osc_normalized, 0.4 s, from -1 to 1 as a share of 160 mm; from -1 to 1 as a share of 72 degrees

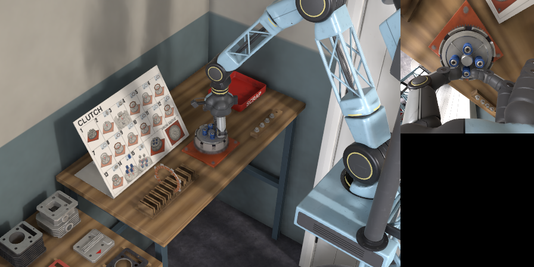R 634 12 79, 0 0 -100, 73 -68 0, 15, tips 0 -22 158, 30 124 158, 0 16 160, -30 122 160. Base. Camera -359 1367 1486, 48 -60 -65, -78 -63 1

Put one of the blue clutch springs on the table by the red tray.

[0.001, 0.000, 0.012, 0.000, 0.000, 0.000, 1.00, 0.000, 0.021, -0.010, 0.000, -0.080, 0.065, 0.000, -0.029, -0.016, 0.000, -0.078, 0.062, 0.000, 0.000, 0.000]
